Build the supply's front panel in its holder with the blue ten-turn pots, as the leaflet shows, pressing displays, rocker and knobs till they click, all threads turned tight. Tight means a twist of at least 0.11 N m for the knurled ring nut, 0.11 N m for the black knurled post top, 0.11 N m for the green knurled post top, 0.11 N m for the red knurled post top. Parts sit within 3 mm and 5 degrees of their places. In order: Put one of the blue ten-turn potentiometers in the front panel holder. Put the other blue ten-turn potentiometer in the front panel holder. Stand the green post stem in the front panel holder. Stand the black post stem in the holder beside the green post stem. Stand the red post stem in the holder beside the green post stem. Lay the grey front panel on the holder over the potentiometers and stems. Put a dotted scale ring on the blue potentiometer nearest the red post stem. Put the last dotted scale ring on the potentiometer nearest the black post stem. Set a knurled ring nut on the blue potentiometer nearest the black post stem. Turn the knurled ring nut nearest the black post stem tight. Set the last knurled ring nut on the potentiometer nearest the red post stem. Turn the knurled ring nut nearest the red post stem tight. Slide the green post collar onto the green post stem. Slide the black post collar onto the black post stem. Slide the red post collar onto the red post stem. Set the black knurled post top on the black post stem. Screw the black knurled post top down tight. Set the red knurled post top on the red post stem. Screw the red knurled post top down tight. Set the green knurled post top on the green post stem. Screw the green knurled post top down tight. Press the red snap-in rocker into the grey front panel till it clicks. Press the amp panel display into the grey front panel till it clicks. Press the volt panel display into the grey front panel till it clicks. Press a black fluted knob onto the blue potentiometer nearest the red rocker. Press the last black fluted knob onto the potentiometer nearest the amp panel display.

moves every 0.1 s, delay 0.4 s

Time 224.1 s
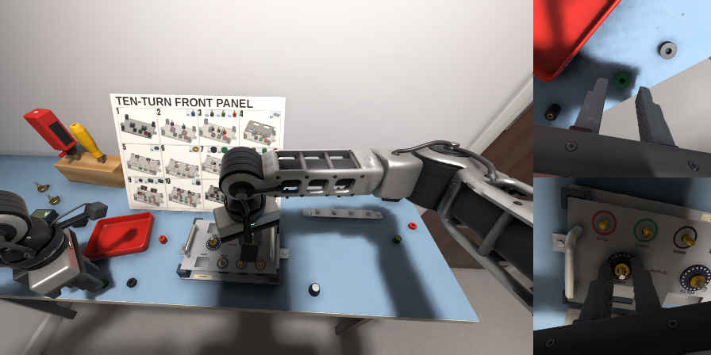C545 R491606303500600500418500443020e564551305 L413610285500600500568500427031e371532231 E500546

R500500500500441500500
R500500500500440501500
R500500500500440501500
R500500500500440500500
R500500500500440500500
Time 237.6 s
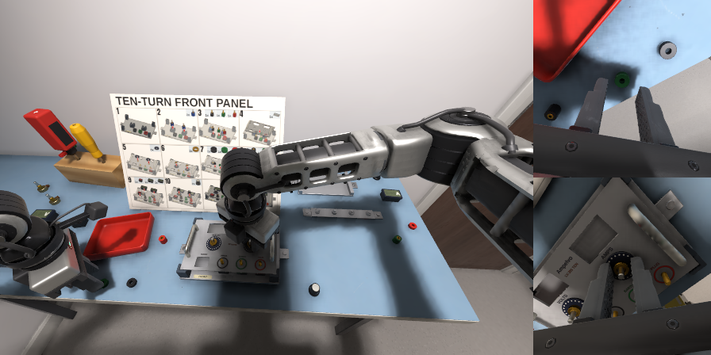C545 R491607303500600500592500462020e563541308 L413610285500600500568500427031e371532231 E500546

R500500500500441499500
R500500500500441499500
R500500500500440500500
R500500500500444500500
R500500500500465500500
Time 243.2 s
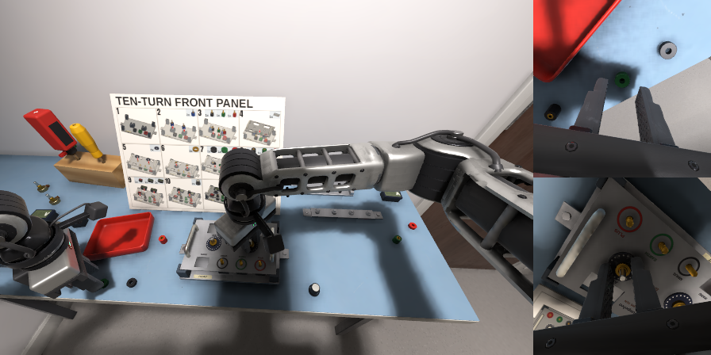C545 R491607303501600500452500412020e563548306 L413610285500600500568500427031e371532231 E500546

R500500500500440500500
R500500500499440500500
R500500500499440500500
R500500500500440500500
R500500500500440500500
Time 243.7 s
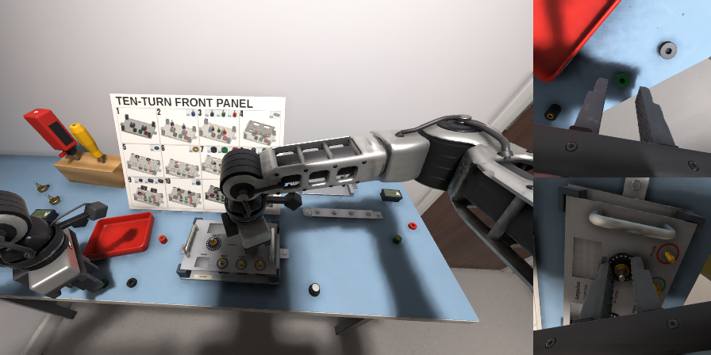C545 R491607303500600500567500426020e563543308 L413610285500600500568500427031e371532231 E500546

R500500500500440500500
R500500500500441500500
R500500500500440500500
R500500500499440500500
R500499500499440500500
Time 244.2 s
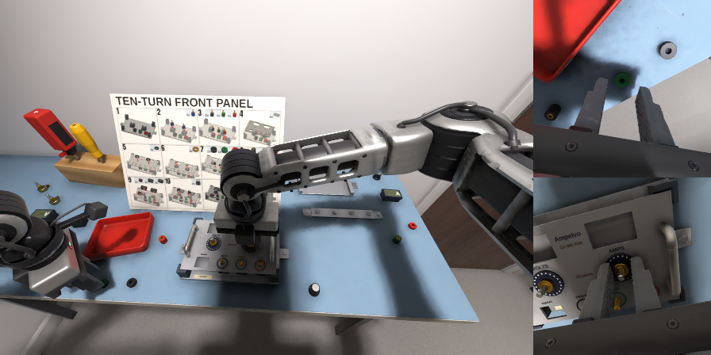C545 R491607303500600500596500528020e562539308 L413610285500600500568500427031e371532231 E500546

R500499500500444500500
R500500500500465500500
R500501500500488500500
hold
R500500500500500500500
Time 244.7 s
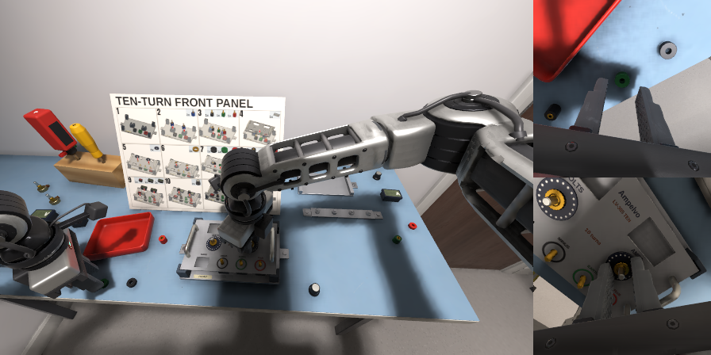C545 R491607303500600500519500598020e562536308 L413610285500600500568500427031e371532231 E500546

hold
R500500500500500500486
hold
hold
R500500500
R500500500500504500500
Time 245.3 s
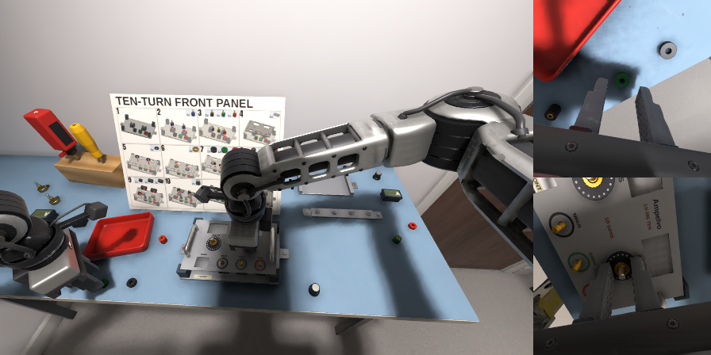C545 R491607303500600500508500600015e562536309 L413610285500600500568500427031e371532231 E500546

R500500500500523500500
R500500500500544500500
R500500500500554500500
R500500500500556500500
R500500500500556500500
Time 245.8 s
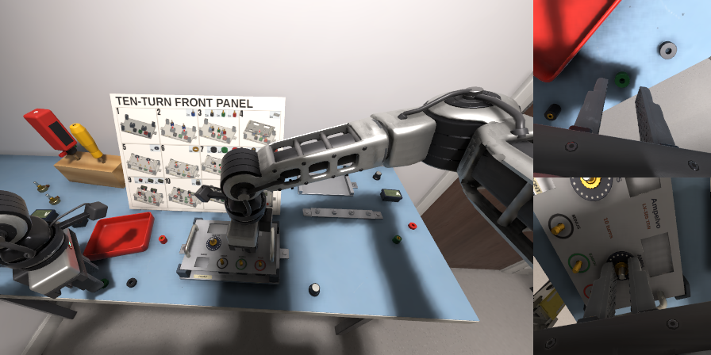C545 R491607303500600500522500598015e562536308 L413610285500600500568500427031e371532231 E500546

R500500500500555500500
R500500500500555500500
R501500500500556499500
R501500501500556499500
R501500501501556500500
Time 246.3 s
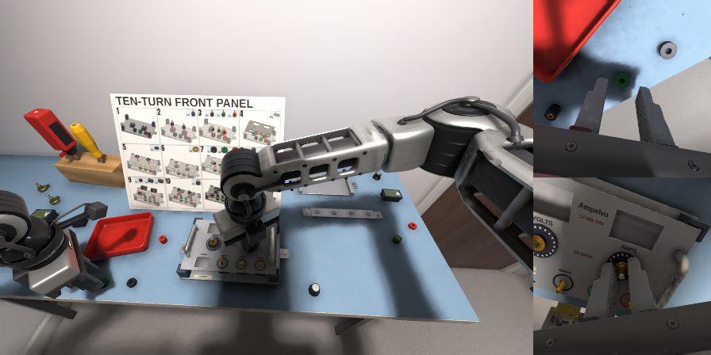C545 R491607303500600499598500522014e562539308 L413610285500600500568500427031e371532231 E500546

R501500500501556500500
R500500500500556500500
R500500500500555499500
R501500500500555499500
R501500499500556500500
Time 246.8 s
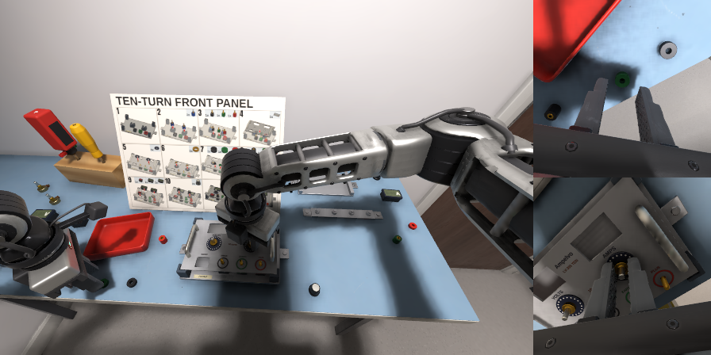C545 R491607303500600500568500426014e563543308 L413610285500600500568500427031e371532231 E500546

R501500499500556500500
R501500499500556500500
R501500499500556500500
R501500500500556500500
R501500500500556499500
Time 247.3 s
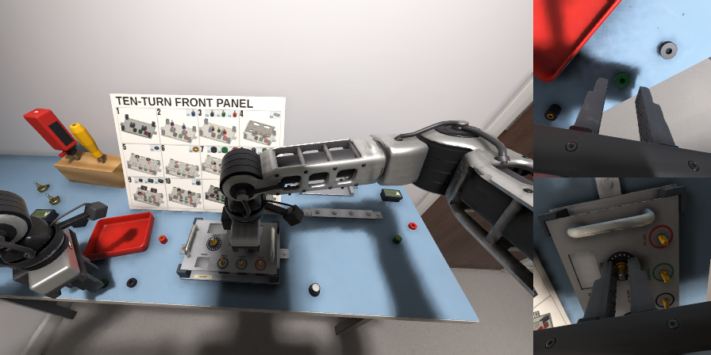C545 R491607303500600500471500404014e563547307 L413610285500600500568500427031e371532231 E500546

R500500500500556499500
R500500500500554500500
R500500500500541500500
R500500500500527500500
R500500500500521500500
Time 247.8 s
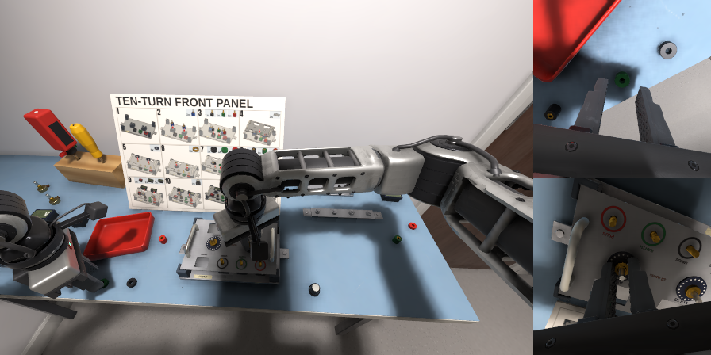C545 R491607303501600500406500467014e563552305 L413610285500600500568500427031e371532231 E500546

R500500500500519500500
R500500500500518500500
R500500500500521500500
R500500500500534499500
R500500500500548499500
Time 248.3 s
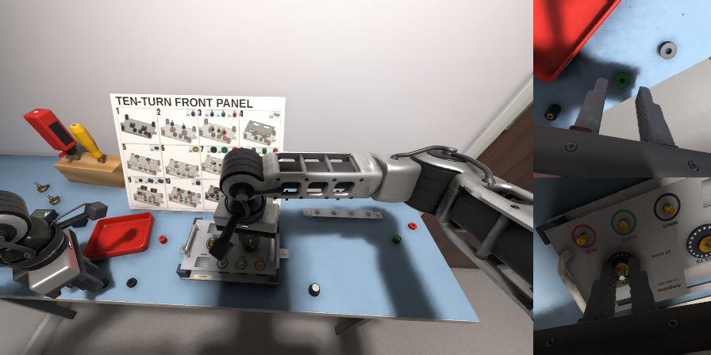C545 R491607303500600499403500524015e564556304 L413610285500600500568500427031e371532231 E500546

R500500500501554500500
R500500500501552500500
R500500500500533500500
R499500499500513500500
R500500500
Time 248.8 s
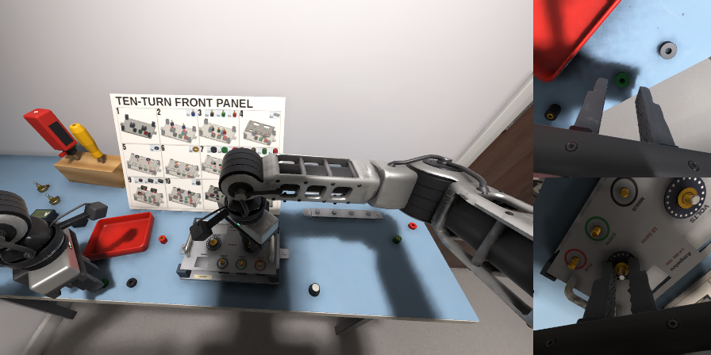C545 R491607303500600500439500579015e563560302 L413610285500600500568500427031e371532231 E500546

hold
R500500500500500500500
R500500500500505500500
R500500500500509500510
R500500500500507500506
R499500500500499501500
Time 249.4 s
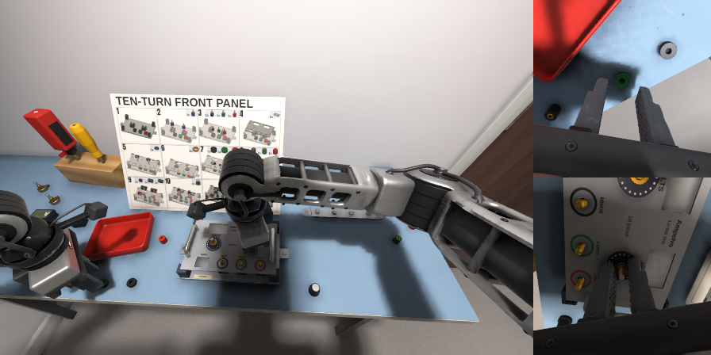C545 R491607303500600500465500594014e563562301 L413610285500600500568500427031e371532231 E500546

R499500500500477501500
R500500500500455500500
R500500500500445500500
R500500500500443500500
R500500500500443500500
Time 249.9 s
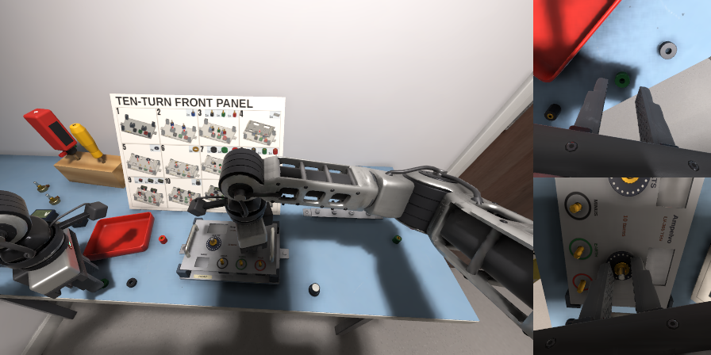C545 R491607303500600500468500595020e563562301 L413610285500600500568500427031e371532231 E500546

R500500500500444500500
R500500500500444500500
R500499500500443500500
R500500500500443500500
R500500500500443500500
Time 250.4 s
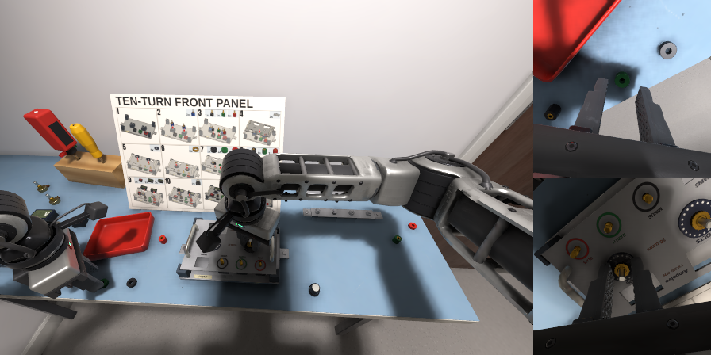C545 R491607303500600500401500512020e563555304 L413610285500600500568500427031e371532231 E500546

R500500500500443500500
R500500500500444500500
R500500500500444501500
R500500500500443500500
R500499500500443500500
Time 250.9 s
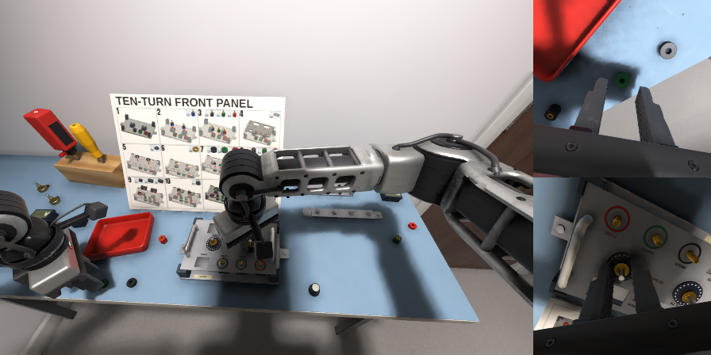C545 R491607303500600500433500425020e563549306 L413610285500600500568500427031e371532231 E500546

R500499500500443500500
R500500500500443500500
R500500500500444500500
R500500500500444500500
R500500500500443500500
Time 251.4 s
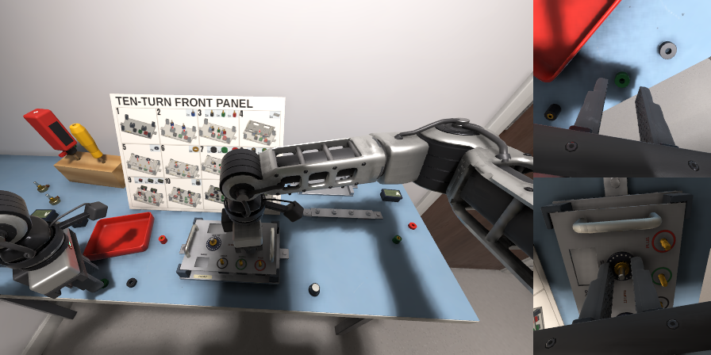C545 R491607303500600500533500406020e563544307 L413610285500600500568500427031e371532231 E500546

R500500500500443500500
R500500500500443500500
R500500500500443500500
R500500500500447500500
R500500500500467500500
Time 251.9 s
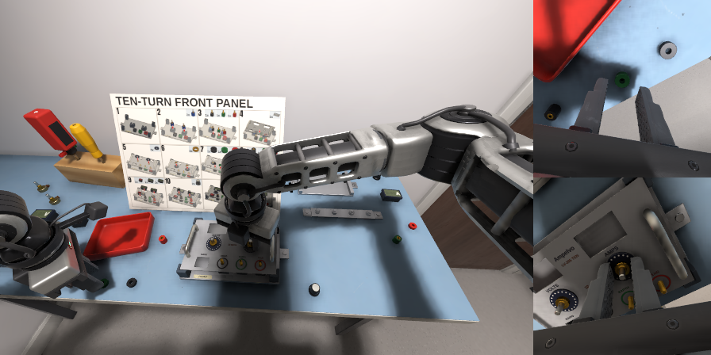C545 R491607303500600500598500483020e563540308 L413610285500600500568500427031e371532231 E500546

hold
hold
R500500500500500500500
hold
hold
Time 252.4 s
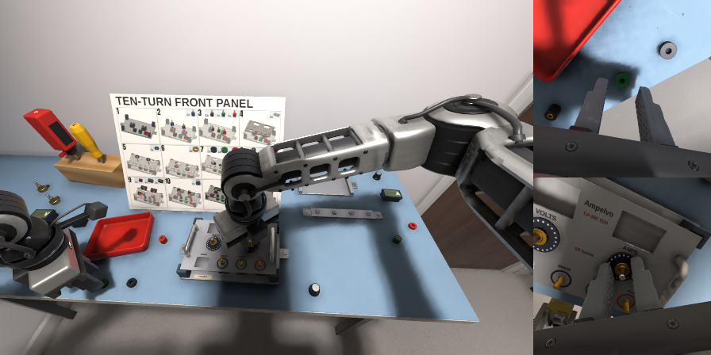C545 R491607303500600500580500561020e562538308 L413610285500600500568500427031e371532231 E500546

R500500500500500500486
hold
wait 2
R500500500500504500500
R500500500500523500500
R500500500500544500500
